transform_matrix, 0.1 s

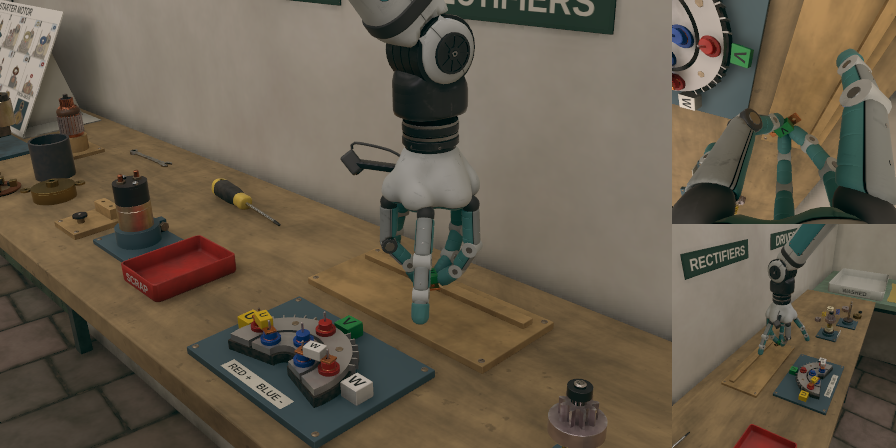R 626 -63 905, 0 0 -100, 86 -51 0, 13, tips 0 -14 147, 90 -29 145, 8 12 146, -8 12 145, -93 -30 144. Camera 98 -645 1309, 52 76 -40, 81 -59 -5
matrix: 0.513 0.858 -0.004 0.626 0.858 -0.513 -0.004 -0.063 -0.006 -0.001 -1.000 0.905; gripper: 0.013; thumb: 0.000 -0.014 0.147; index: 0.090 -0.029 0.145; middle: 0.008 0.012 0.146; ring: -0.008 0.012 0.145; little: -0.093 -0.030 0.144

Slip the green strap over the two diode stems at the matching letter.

matrix: 0.642 0.767 -0.002 0.607 0.767 -0.642 0.001 -0.057 -0.001 -0.002 -1.000 0.905; gripper: 0.000; thumb: 0.000 -0.005 0.142; middle: 0.005 0.005 0.142; ring: -0.007 0.006 0.143; little: -0.092 -0.030 0.144
